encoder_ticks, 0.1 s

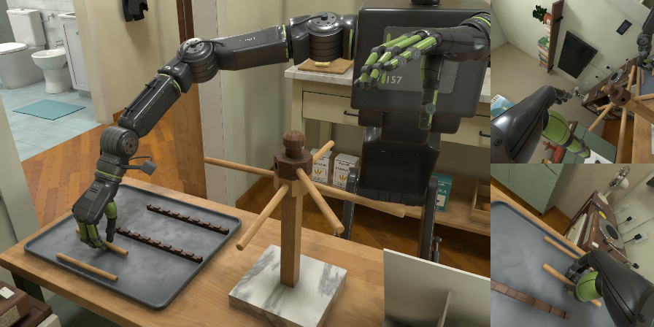R joints 65 73 -91 59 97 -29 -1, 492 -625 846, -3 0 -100, 96 -26 -3, 8, tips 15 34 125, 24 57 125, 6 56 126, -10 41 60, -21 40 54. L joints -66 146 81 111 50 -28 45, 515 -58 1224, 55 -34 -76, -30 77 -56, 96, tips 15 12 123, 21 -106 124, 4 -106 125, -13 -107 122, -28 -104 102. Torso joints 458. Base. Camera 1123 -86 1430, -84 -27 -46, -30 96 -3
2788,2883,1009,2720,3154,1718,2038,8,15,34,125,24,57,125,6,56,126,-10,41,60,-21,40,54,1297,3714,2974,3308,2616,1726,2556,96,15,12,123,21,-106,124,4,-106,125,-13,-107,122,-28,-104,102,458,0,0,2048

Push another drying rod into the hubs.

2800,2894,1012,2735,3139,1705,2051,0,15,41,123,23,55,125,6,53,125,-10,41,60,-21,40,54,1297,3712,2974,3309,2616,1726,2556,96,15,12,123,21,-106,124,4,-106,125,-13,-107,122,-28,-104,102,458,0,0,2048
